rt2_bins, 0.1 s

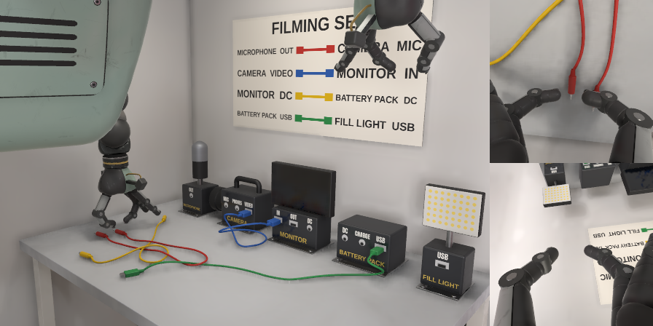R 603 -20 409, 67 14 -73, -16 99 4, 34, tips 0 -27 145, 23 100 132, 0 25 147, -23 103 129. L 383 606 25, 1 0 -100, -97 -26 -1, 25, tips 0 22 129, 23 -103 129, 0 -21 131, -23 -102 129. Base. Camera -17 -436 395, 59 78 -20, 80 -60 0

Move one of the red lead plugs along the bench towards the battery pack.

0 128 128 128 128 128 128 185 128 128 128 128 128 128 128 128 128 128 128 128 128 128 123 128 128 128 224 128 125 127 128 130 130 128 132 126 128 131 130 128 128 128
